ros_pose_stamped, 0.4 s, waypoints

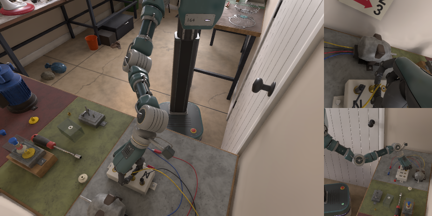R 730 -250 57, 6 3 -100, 59 -81 1, 0, tips 18 37 106, 23 54 108, 7 44 63, -10 41 57, -21 41 52. Base. Camera 970 -160 655, -67 1 -74, 0 100 2
pose: {position: {x: 0.7302, y: -0.2498, z: 0.0574}, orientation: {x: -0.950, y: -0.310, z: -0.032, w: 0.007}}
gripper: {position: 0.0000}
thumb: {thumb_x: 0.0184, thumb_y: 0.0372, thumb_z: 0.1059}
index: {index_x: 0.0235, index_y: 0.0541, index_z: 0.1077}
middle: {middle_x: 0.0065, middle_y: 0.0444, middle_z: 0.0630}
ring: {ring_x: -0.0095, ring_y: 0.0409, ring_z: 0.0572}
little: {little_x: -0.0215, little_y: 0.0410, little_z: 0.0515}
base: {forward: 0.0000, left: 0.0000, turn_left: 0.000}

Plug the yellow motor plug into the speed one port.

pose: {position: {x: 0.7180, y: -0.2563, z: 0.0661}, orientation: {x: -0.946, y: -0.323, z: -0.018, w: 0.000}}
gripper: {position: 0.0147}
thumb: {thumb_x: 0.0175, thumb_y: 0.0267, thumb_z: 0.1072}
index: {index_x: 0.0178, index_y: 0.0682, index_z: 0.1079}
middle: {middle_x: 0.0065, middle_y: 0.0439, middle_z: 0.0729}
ring: {ring_x: -0.0096, ring_y: 0.0399, ring_z: 0.0627}
little: {little_x: -0.0213, little_y: 0.0393, little_z: 0.0592}
